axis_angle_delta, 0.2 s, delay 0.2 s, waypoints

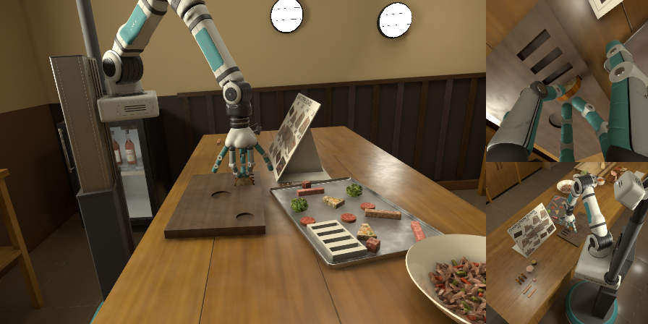R 399 -375 72, 0 -1 -100, -30 -96 1, 19, tips 0 -18 147, 90 -29 145, 10 14 146, -10 14 147, -97 -31 142. Base. Camera 163 -1274 402, 24 92 -30, 96 -27 -7

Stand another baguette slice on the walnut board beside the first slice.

position: 1.4 4.8 5.0; gripper: 2.2; thumb: 0.0 -0.1 0.0; index: 2.1 -0.7 -1.4; middle: 0.1 0.2 0.0; ring: -0.1 0.1 0.0; little: -1.4 -0.5 -1.1
base: 0.1 0.1 0.1
